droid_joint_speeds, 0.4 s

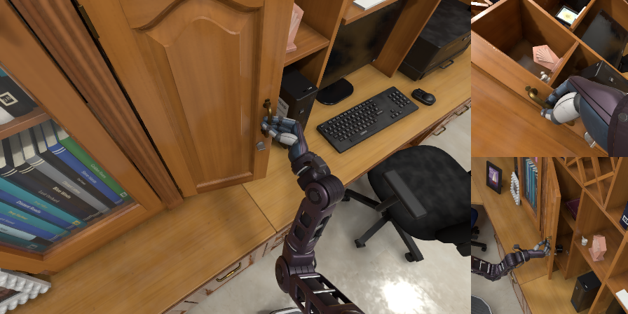R joints 22 22 71 129 25 -68 72, 316 -577 408, 97 -22 14, -22 -97 0, 0, tips 13 32 104, 17 43 105, 4 40 103, -11 40 101, -24 48 92. Torso joints 683. Camera 295 -199 873, 13 -50 -86, -98 -21 -3

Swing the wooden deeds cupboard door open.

[0.01, -0.01, -0.01, 0.01, -0.01, 0.00, 0.00, 0.61, -0.001, -0.052, 0.000, -0.001, 0.038, 0.000, -0.002, 0.041, 0.005, 0.000, 0.040, 0.002, 0.000, 0.030, 0.000, 0.000]
